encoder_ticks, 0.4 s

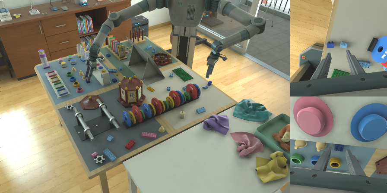R joints 67 57 -91 48 -104 51 -131, 677 -739 825, 24 -28 -93, 76 65 0, 48. L joints 86 48 -108 110 84 -69 -50, 540 247 900, -4 -8 -100, 93 -37 -1, 50. Torso joints 787. Base. Camera 2237 82 2024, -75 -16 -64, -20 98 0
2811,2696,1014,2597,867,2626,560,48,3026,2599,824,3302,3003,1267,1485,50,787,0,0,2048

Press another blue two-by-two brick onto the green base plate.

2782,2669,1022,2545,887,2595,530,8,2881,2673,921,3063,3356,1297,967,50,787,0,0,2048
